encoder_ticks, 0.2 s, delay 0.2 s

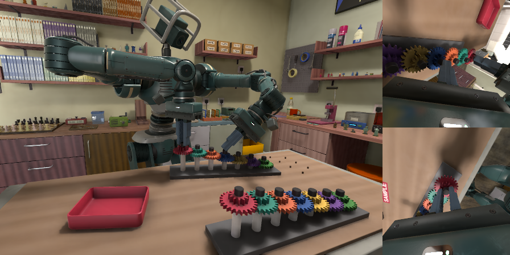R joints 96 45 -97 115 -87 85 -35, 404 -156 118, 0 1 -100, -96 -26 -1, 15. L joints 90 18 -104 72 139 -64 6, 473 -36 98, -33 -60 -73, -38 -62 68, 0. Torso joints 429. Base. Camera 864 -470 278, -78 59 -20, 60 80 2
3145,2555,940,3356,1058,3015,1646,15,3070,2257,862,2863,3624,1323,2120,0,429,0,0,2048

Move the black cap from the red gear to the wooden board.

3168,2563,961,3344,1093,3046,1626,0,3060,2247,850,2852,3612,1329,2119,0,428,0,0,2048
